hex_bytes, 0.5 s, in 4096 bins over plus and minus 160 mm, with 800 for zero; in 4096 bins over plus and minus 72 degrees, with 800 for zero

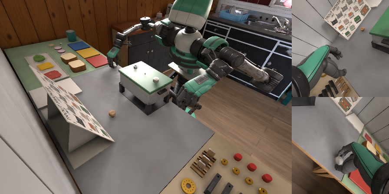R -206 621 1087, 1 100 -1, -58 0 -82, 27, tips 15 23 125, 24 65 126, 6 65 126, -10 40 66, -21 39 60. L 196 407 455, 0 100 0, 94 0 33, 45, tips 15 -17 124, 24 -77 125, 6 -76 126, -10 -40 66, -21 -39 60. Base. Camera 638, 5 65 76, 100 -7 0

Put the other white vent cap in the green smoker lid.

84381B77A800800800E6D80C8EE7B77F67AB7D78007AD7CE8027FA7C18118037D2800800800800800800898800800800800800800800800800800800800800800800800800800
